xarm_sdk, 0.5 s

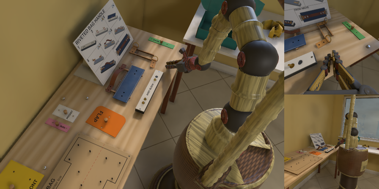R 551 -268 31, 71 -2 -70, -3 -100 0, 4. Base. Camera -32 624 1172, 38 -45 -81, -69 -72 7
arm.set_servo_cartesian([550.6, -267.8, 30.8, 179.8, -45.3, -1.4])
arm.set_gripper_position(27)
base.move(0.0, 0.0, 0.0)

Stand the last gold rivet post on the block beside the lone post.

arm.set_servo_cartesian([533.5, -239.5, 74.5, 179.8, -45.3, 1.5])
arm.set_gripper_position(0)
base.move(0.1, 0.1, 0.0)
